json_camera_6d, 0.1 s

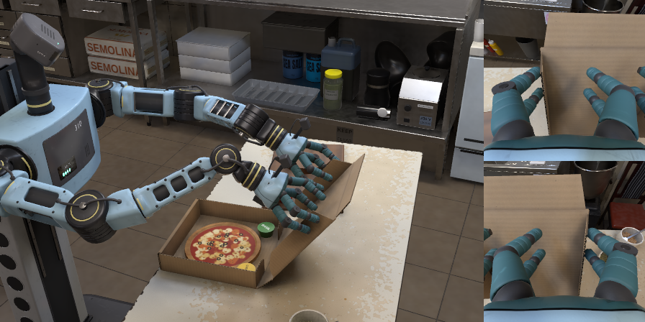R 153 110 1244, 86 51 5, -27 53 -80, 63, tips 19 -40 131, 19 40 131, -19 40 131, -19 -40 131. L 204 30 1375, 82 57 -4, -37 47 -80, 63, tips 19 40 131, 19 -40 131, -19 -40 131, -19 40 131. Base. Camera 961, -5 -86 -51
{"right": {"position": [0.153, 0.110, 1.244], "rotation": [0.435, -0.676, -0.595, -0.274, 0.530, -0.802], "gripper": 0.063, "thumb": [0.019, -0.040, 0.131], "index": [0.019, 0.040, 0.131], "middle": [-0.019, 0.040, 0.131], "ring": [-0.019, -0.040, 0.131]}, "left": {"position": [0.204, 0.030, 1.375], "rotation": [0.438, -0.675, -0.594, -0.367, 0.469, -0.803], "gripper": 0.063, "thumb": [0.019, 0.040, 0.131], "index": [0.019, -0.040, 0.131], "middle": [-0.019, -0.040, 0.131], "ring": [-0.019, 0.040, 0.131]}, "base": [0.000, 0.000, 0.000]}

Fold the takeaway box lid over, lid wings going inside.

{"right": {"position": [0.153, 0.109, 1.247], "rotation": [0.437, -0.675, -0.594, -0.269, 0.532, -0.803], "gripper": 0.048, "thumb": [0.019, -0.040, 0.131], "index": [0.019, 0.036, 0.131], "middle": [-0.019, 0.032, 0.131], "ring": [-0.019, -0.040, 0.131]}, "left": {"position": [0.203, 0.032, 1.373], "rotation": [0.439, -0.673, -0.595, -0.373, 0.466, -0.802], "gripper": 0.048, "thumb": [0.019, 0.040, 0.131], "index": [0.019, -0.035, 0.131], "middle": [-0.019, -0.033, 0.131], "ring": [-0.019, 0.041, 0.131]}, "base": [0.000, 0.000, 0.000]}
